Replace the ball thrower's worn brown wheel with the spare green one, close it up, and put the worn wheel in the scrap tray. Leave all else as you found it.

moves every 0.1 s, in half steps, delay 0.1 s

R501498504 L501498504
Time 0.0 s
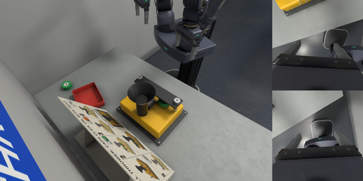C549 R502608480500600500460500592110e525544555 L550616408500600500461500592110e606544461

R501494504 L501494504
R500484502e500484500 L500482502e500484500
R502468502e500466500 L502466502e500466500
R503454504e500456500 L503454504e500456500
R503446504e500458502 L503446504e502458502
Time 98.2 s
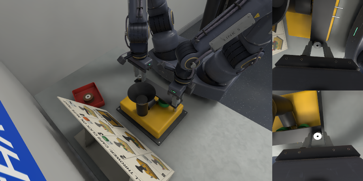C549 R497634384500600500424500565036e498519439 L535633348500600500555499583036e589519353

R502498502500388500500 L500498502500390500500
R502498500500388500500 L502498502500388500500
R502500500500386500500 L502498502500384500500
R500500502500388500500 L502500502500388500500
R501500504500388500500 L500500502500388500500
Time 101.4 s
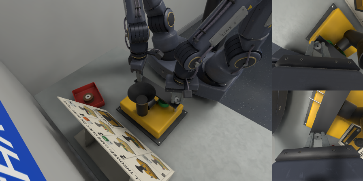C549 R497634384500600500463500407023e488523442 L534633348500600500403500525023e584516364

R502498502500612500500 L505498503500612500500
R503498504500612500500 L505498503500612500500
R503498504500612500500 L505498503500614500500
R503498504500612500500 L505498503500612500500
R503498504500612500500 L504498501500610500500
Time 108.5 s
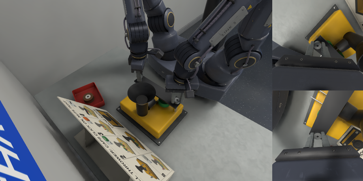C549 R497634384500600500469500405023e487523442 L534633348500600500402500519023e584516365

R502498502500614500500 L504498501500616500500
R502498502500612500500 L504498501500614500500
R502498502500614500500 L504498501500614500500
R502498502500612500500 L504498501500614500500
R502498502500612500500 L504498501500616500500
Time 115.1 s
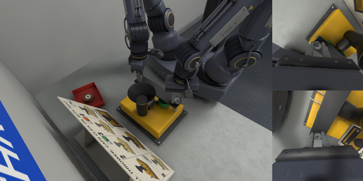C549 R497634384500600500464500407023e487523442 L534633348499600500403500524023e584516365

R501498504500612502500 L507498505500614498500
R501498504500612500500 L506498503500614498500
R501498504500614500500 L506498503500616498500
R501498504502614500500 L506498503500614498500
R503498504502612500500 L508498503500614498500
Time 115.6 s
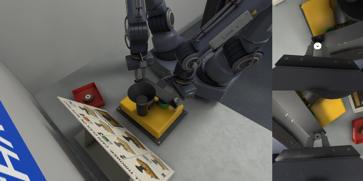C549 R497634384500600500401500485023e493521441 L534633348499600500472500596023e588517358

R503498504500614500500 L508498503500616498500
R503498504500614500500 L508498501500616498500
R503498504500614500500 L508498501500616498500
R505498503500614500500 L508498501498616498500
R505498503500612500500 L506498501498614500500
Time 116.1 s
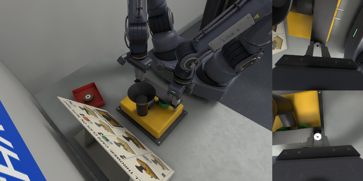C549 R497634384500600500437500578023e498519439 L534634348500600501569500572023e590519352

R505498503500614500500 L506498499498616500500
R505498503500612500500 L506498499498614500500e504504487
R505498503500614498500 L506498499498614500500
R506498501500614498500 L506498499498616500500
R506498501500612500500 L504498499500616500500
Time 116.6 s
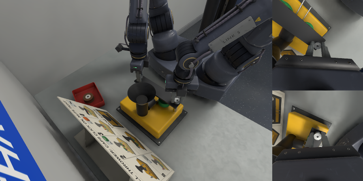C549 R497634384500600500537500593023e504517437 L535634349500600500597500476023e591520348

R506498501500604500514 L504498499500606500515
R504498501500568500513 L504498499500568500513
R504498499500524500500 L504498499500524500500
hold
R502498502
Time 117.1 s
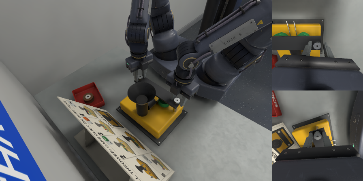C549 R497634384500600500583500555037e510516435 L535633348500600500566500424037e593522344

hold
R500498502500492500500 L500498502500494500500
R502498502500454500500 L500498502498454500500
R502500502500412500500 L500498502498412500500
R500500502500390500500 L500498502500392500500
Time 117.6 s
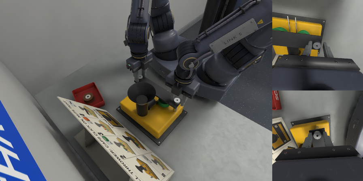C549 R497634384500600500568500573036e509517435 L535633348500600500581500441036e593522345

R500498502500388500500 L500498502500388500500
R500498502500386500500 L500500502500386500500
R502498502500386500500 L502500502500386500500
R502500502500390500500 L502498502500388500500
R500500502500388500500 L500498502500386500500
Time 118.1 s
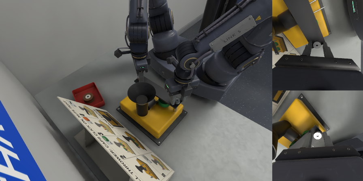C549 R497634384500600500472500596036e502518438 L535633348500600500592500539036e591520349

R500498502500386500500 L500500502500386500500
R500498502500388500500 L502500502500388500500e489492524
R502498502500386500500 L502498502500386500500
R502500502500386500500 L500498502500388500500
R500500502500388500500 L500500502500388500500
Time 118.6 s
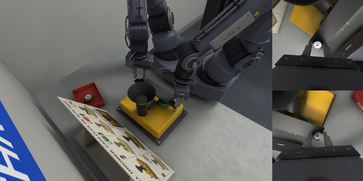C549 R497634384500600500403500523036e496520440 L535633348500600500511500599036e589518355

R500500502500386500500 L502500502500386500500
R502498500500386500500 L502498502500386500500
R502498502500388500500 L500498502500388500500
R502498502500386500500 L500498502500386500500
R500500502500388500500 L502500502500388500500
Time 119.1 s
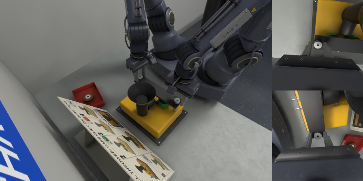C549 R497634384500600500431500427036e490522441 L535633348500600500420500559036e586517360

R500500500500386500500 L502500502500386500500
R502500502500388500500 L502498502500388500500
R502498502498388500500 L500498502500388500500e483498537
R502498502498394500464 L502500502500396500464
R500498502500422500500 L500498500500422500500
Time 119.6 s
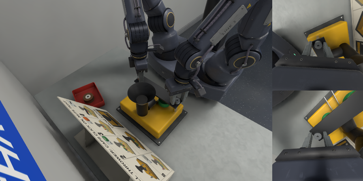C549 R497634384500600500528500404036e484525443 L535633348500600500408500460036e583516368

R502500500500456502500 L502498500500454500500
R502500500500480500500 L502500500500480500500
R502498502500494500500 L502500502
R502498502 L505500503500500500500
hold
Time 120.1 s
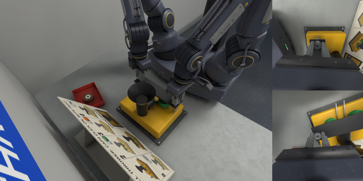C549 R497634384500600500556500417023e482526444 L535633348500600500424500434023e581516372

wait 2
R502498502500546500500 L505500503500546500500
R502498502500590500500 L505500503500592500500
R502498502500610500500 L505500503500612500500
R502498502500612500500 L505498503500614500500
R502498502500610500500 L505498503500612500500
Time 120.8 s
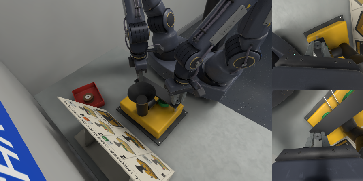C549 R497634384500600500506500400023e485524443 L535633348500600500402500481023e583516367

R502498502500610500500 L505498503500612500500
R502498502500610500500 L505498503500612500500
R502498502500610500500 L506498503500614500500
R502498502500610500500 L506498503500612500500
R503498504500610500500 L506498503500612498500
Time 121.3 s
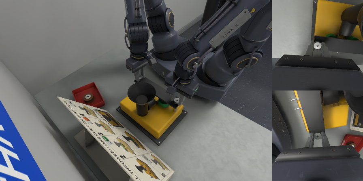C549 R497634384500600500418500443023e491522441 L534633348500600500433500574023e587517360

R503498504500610500500 L506498503500612498500
R503498504500610500500 L506498503500612498500
R503498504500608500500 L506498503500612498500
R503498504500610500500 L506498501500612498500
R503498504500612500500 L506498501500614500500
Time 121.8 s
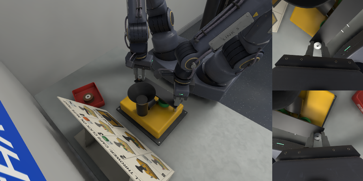C549 R497634384500600500408500540023e496520440 L534633348500600500527500596023e589518354

R503498504500612500500 L506498501500614500500
R505498503500610500500 L506498501498612500500
R505498503500608500500 L506498501498612500500
R504498501500610500500 L506498499498614500500e504504487
R504498501500602500500 L506498499498604500500
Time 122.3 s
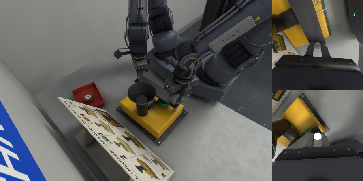C549 R497634384500600500487500599023e502518438 L534634348500600500596500526023e591520349

R504498501500568500500 L506498499498570500500
R504498501500528500500 L504498499500530500500
hold
hold
R502498502500504498515 L504498501498506500515
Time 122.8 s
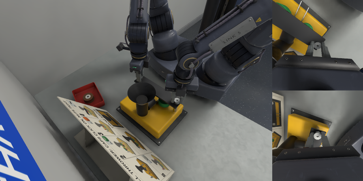C549 R497634384500600500534500594023e505517436 L535634348500600500598500479023e592521347

hold
R502498502500502500500
R502498502
hold
L502498500
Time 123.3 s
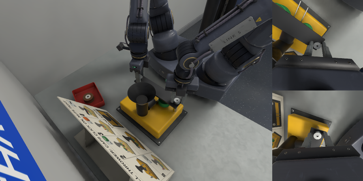C549 R497634384500600500535500594038e505517436 L535634348500600500598500478035e592521347

hold
hold
hold
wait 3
L498500502
hold
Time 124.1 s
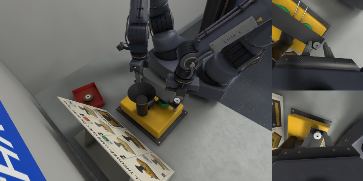C549 R497634384500600500535500594038e505517436 L535633348500600500597500477038e592521347

hold
hold
R502492502 L502492502
R502486502 L502484502
R502476502 L502474502
R501466504500498500540 L504466501500498498540
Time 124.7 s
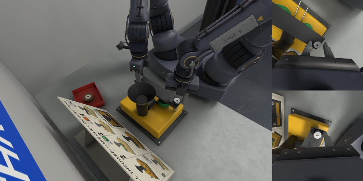C549 R497632384500600500535500594038e505517438 L535632348500600500597500477038e593520348

R496456513500486500540 L514458496500486500540
R488450528500470500540 L525450490500470500540
R479444549500446500540 L548444481500446500540
R469436569500422500540 L569436472500422500540
R464434578500412500540 L581436471502410500540
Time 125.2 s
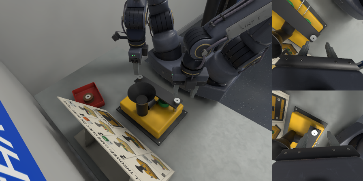C549 R494620390500600500513500599070e505516453 L540620345500600499600500500059e605518354

R465436580502410500500 L580436469502408500536
R468442571502418502500 L571444470500418498500
R474454556502434502500 L557456476500436498500
R484474532502462500500 L533474487500464498500
R495492511502486500500 L512492496
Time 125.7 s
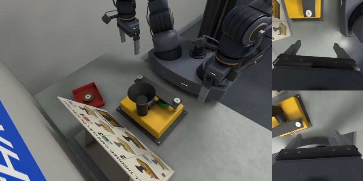C549 R486605408500600500441500581110e507520479 L559605338500600500573500568110e627519367

L502500498500498498500
R500500500 L500500500
hold
hold
hold
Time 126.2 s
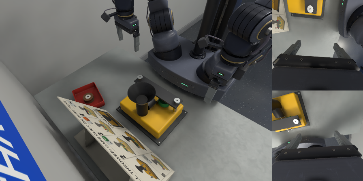C549 R485604410500600501436500577110e507520480 L561604337500600500569499573110e628519368

hold
hold
hold
hold
hold
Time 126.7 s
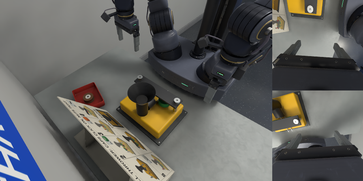C549 R485604410500600501437500577110e507520480 L561604337501600500569500572110e628519368

hold
hold
hold
hold
hold
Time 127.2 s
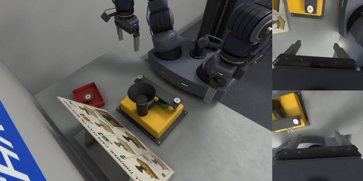C549 R485604410500600501437500577110e507520480 L561604337501600500569500572110e628519368

done
